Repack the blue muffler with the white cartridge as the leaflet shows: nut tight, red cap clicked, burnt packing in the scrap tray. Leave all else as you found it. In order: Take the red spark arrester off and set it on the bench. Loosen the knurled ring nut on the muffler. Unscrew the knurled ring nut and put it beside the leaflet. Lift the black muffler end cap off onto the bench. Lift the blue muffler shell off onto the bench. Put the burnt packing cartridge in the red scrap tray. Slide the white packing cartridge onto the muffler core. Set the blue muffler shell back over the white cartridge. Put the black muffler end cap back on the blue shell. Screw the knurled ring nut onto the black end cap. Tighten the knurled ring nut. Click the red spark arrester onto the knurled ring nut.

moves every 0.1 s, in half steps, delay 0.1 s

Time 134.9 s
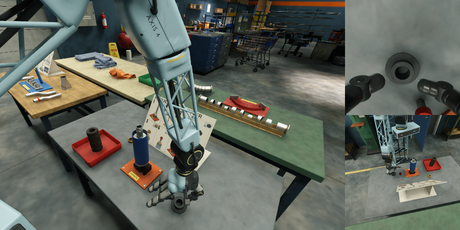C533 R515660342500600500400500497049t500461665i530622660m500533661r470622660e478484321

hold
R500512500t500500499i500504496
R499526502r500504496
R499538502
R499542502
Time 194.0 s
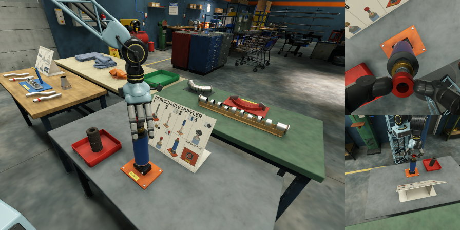C533 R469598388500600500533500406027t500474657i530597676m500524659r470595676e387458347

R501510498
R501510498
R500512500
R500512500
R500512500
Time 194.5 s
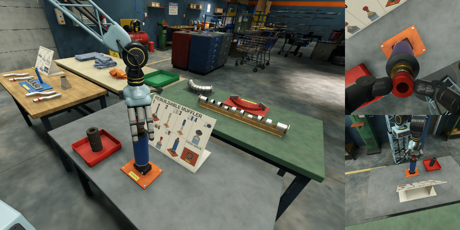C533 R469601388500600500533500406027t500474657i530597676m500524659r470595676e387460349

R500510500
R500510500
R500510500
R501510498
R501512498
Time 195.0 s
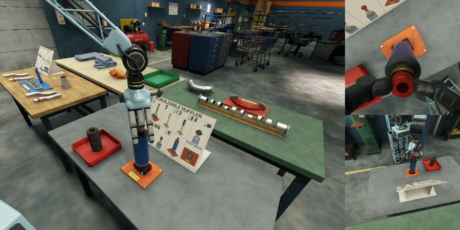C533 R469604388500600500533500406027t500474657i530597676m500524659r470595676e388461351

R500518500
R500522500
R501524498
R502500501
hold
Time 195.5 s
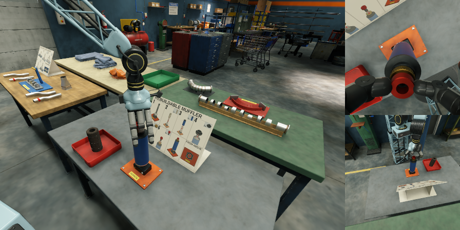C533 R469605388500600500533500406027t500473656i530597676m500524658r470595676e389461351

hold
hold
hold
hold
R501498498
R501494498
